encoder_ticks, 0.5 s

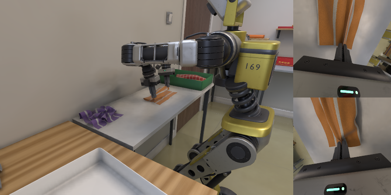R joints 79 45 -93 80 -82 85 -60, 466 -248 45, -21 13 -97, 98 8 -21, 3. L joints 85 10 -103 77 -78 73 -24, 428 -29 42, -20 -14 -97, -98 -2 20, 3. Torso joints 334. Base. Camera -150 805 413, 57 -75 -35, -79 -61 1
2951,2565,993,2957,1110,3013,1362,3,3011,2157,881,2919,1162,2875,1778,3,334,0,0,2048

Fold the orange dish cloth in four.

2949,2562,988,2961,1105,3017,1372,0,3007,2146,878,2906,1166,2887,1771,5,334,0,0,2048
